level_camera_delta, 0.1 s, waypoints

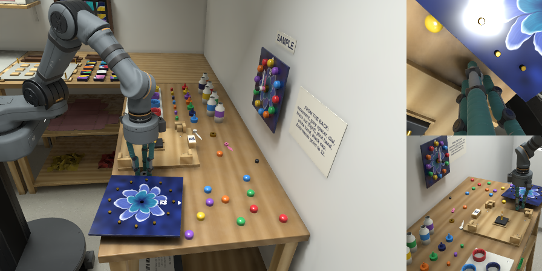R -153 579 697, 0 100 0, -2 0 -100, 26. Camera 591, 3 52 85, 100 -6 0

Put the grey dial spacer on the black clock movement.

R501454516499500500490
